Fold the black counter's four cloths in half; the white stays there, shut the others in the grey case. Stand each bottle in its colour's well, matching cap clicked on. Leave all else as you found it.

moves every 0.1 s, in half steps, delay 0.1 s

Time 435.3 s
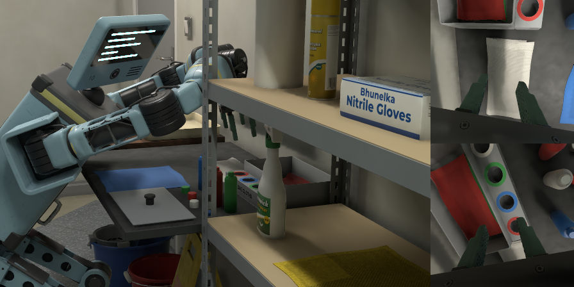C513 R519603721519598494403518487043e467574665 L513603767519598496402518487043e464575833

R453500547507510505500e500490516 L472500551507510505500
R455500549507510505500 L470500552507510505500
R453500547509510505500 L470500549505510506500
R458500544508510504500 L473500547505510506500
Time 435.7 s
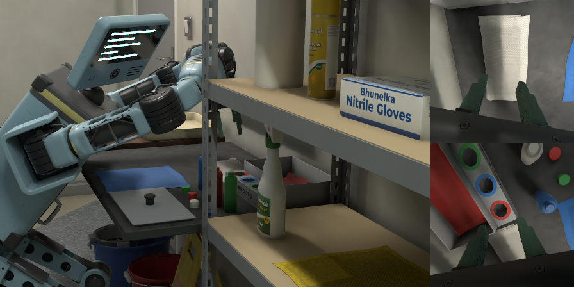C513 R509603731515599497401515496043e467573668 L507603778515599499401515495043e460576842

R473500527505506503500 L482500529
R490500510501502502500 L493500511501502502500
hold
hold
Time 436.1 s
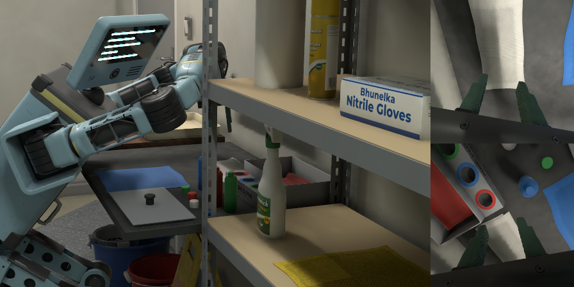C513 R504603736514599500401514500043e468573670 L504603784513599500401513499043e459576845

B499500501
B496497504
B489492509
B482485517
